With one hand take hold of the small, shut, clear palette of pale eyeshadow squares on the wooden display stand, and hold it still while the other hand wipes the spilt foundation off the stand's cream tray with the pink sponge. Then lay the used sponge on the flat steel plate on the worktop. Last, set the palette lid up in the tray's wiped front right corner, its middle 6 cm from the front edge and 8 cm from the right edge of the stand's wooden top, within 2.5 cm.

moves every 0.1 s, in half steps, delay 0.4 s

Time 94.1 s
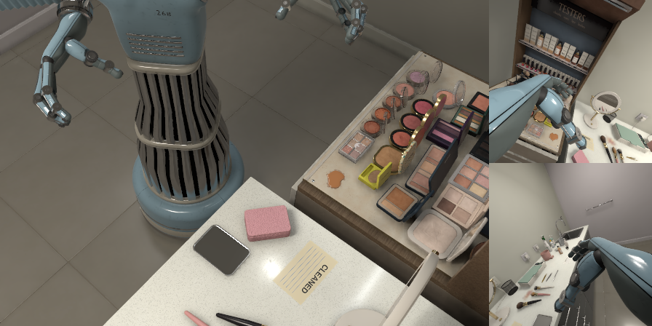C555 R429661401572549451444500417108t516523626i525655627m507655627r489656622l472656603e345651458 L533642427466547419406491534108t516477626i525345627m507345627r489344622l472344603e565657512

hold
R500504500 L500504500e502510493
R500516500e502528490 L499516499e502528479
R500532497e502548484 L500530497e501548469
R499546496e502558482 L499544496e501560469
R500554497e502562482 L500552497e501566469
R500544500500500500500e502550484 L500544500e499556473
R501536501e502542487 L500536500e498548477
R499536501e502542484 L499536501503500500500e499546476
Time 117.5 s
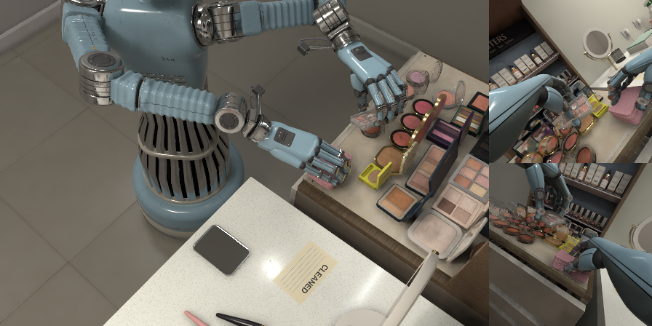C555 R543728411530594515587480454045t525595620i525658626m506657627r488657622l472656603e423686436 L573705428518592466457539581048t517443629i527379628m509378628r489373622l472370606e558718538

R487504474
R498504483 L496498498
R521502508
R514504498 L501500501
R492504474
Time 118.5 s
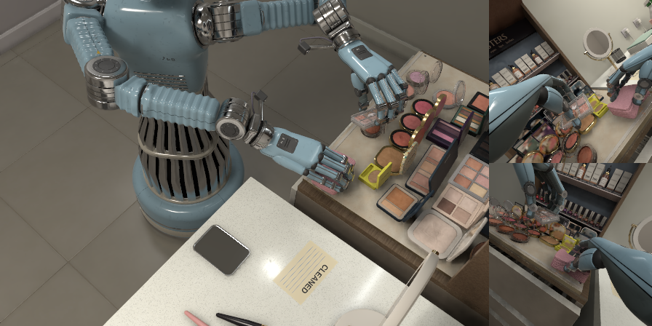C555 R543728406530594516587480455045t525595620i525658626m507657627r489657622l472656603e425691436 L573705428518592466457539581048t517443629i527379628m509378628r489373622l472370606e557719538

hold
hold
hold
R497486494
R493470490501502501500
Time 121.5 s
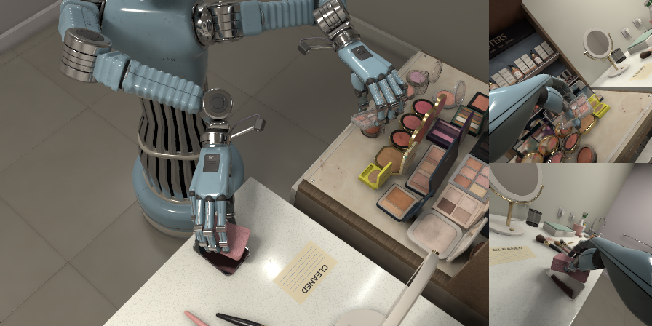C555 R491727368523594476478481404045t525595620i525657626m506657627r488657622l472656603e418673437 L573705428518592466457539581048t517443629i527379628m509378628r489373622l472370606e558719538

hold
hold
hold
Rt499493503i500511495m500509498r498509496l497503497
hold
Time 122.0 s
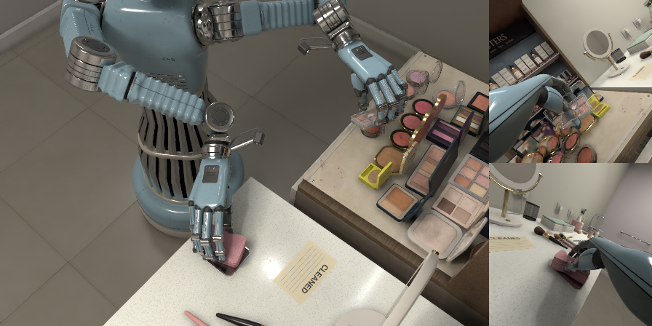C555 R490734368523594475477480405045t525595620i525657626m506657627r488657622l472656603e419677436 L573705428518592466457539581048t517443629i527379628m509378628r489373622l472370606e558719538

Rt499494503i501510495m500507498r499508497
R500500500t499494502i501506497m500505499r500505498
Rt499494502i501505497m500505499r500504499
Rt499493502i500504498r500504499
Rt499494502m500504500r500504499
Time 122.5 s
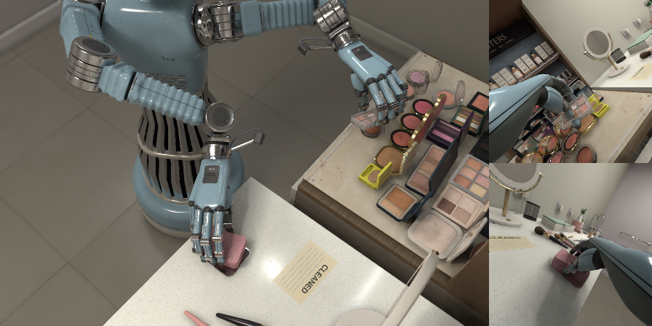C555 R491734368523594475477481405060t524589623i525667622m507665625r487665619l470656603e419677436 L573705428518592466457539581048t517443629i527379628m509378628r489373622l472370606e558719538

Rt499494502r500504499
Rt499494502m500503500r500504499
Rt499494502m499504499
Rt499494501m499504499
Rt499496501m500504499
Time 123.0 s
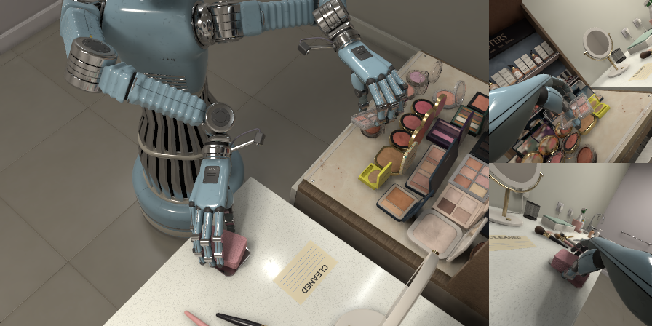C555 R491734368523594476478481404077t523579626i526674618m507673624r487673617l470656603e419677436 L573705428518592466457539581048t517443629i527379628m509378628r489373622l472370606e558719538

R499498501t500498500 L497500500
R499488501t500501500 L493504493503498503500
R500478500t500500501 L486510483507492504500
R500466500 L475516471511486509500
R497456500t500498500l499503497 L466522461515482513500
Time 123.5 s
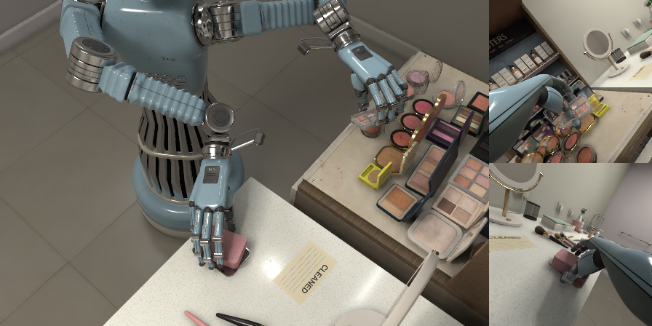C555 R491734368523594476478481404088t522572628i526674618m506678623r487676616l470656603e419677436 L573705428518592466457539581048t517443629i527379628m509378628r489373622l472370606e558719538

R490448501499498501500t500497501 L462526454519478515500
R481448507497494500500t500496501 L460528449521476516500
R464454512494488503500t500498500 L459528448521476516500
R446458515491484503500t500503499 L460528449519478515500
R437462521490482504500t500505499e415458506 L463532452518480513500
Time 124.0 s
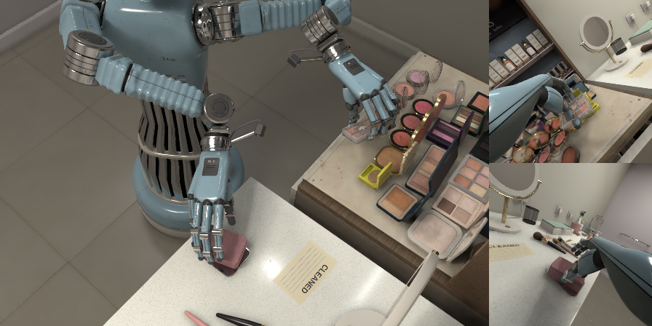C555 R490724368522594475478480404089t522570629i526674618m506678623r487676616l470655604e417671438 L565711420512597480442524578048t517443629i527379628m509378628r489373622l472370606e564707523

R437464521490482504500e419458513 L469536458517482512500
R447470517491486503500t500501500e427470513 L485538473510488507500
R456476514494488503500t500499500 L499538487503496503500
R468482513496490504500 L504530496
R481486509497494503500 L501520501500500500500
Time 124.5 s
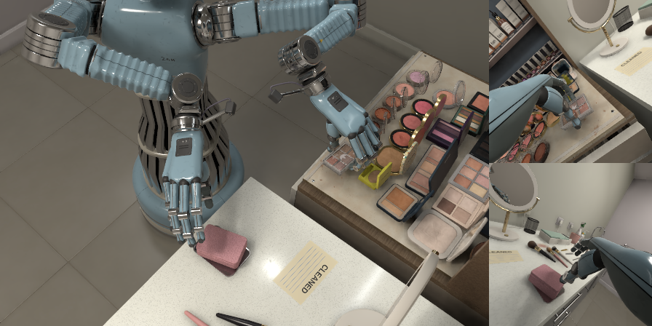C555 R476712372524593470493471404087t522572628i526674618m506678623r487676616l470655604e397660439 L555720407500600500425500566048t517443629i527379628m509378628r489373622l472370606e564688497

R489494502t500498500 L499510501
R494498500t500497501
R499500501500500500500t500497501
hold
Rt500502499
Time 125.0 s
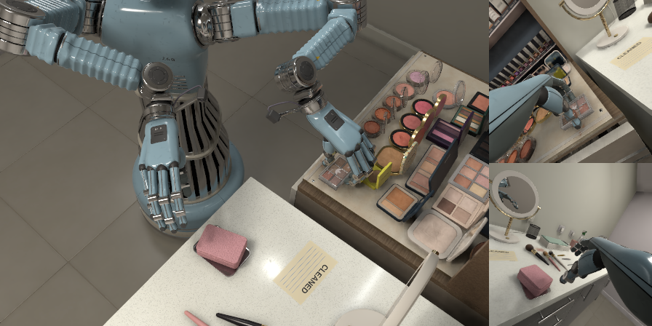C555 R469708375524592468501467406089t522571629i526674618m506678623r487676616l470655604e386657442 L555727405499600501423498564048t517443629i527379628m509378628r489373622l472370606e563687495

Rt500504499
Rt500502499
Rt500499500
Rt500497501
Rt500497501
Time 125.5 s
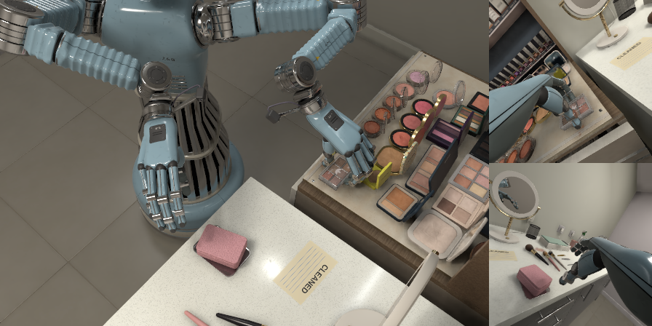C555 R469708375524592468501467406089t522570629i526674618m506678623r487676616l470655604e386657442 L555727405499600501423498564048t517443629i527379628m509378628r489373622l472370606e563687495

hold
Rt500502499
hold
Rt500501500 Lt501493500i499505500m500504500
Rt500498501 Lt500497500i500502500m500502500
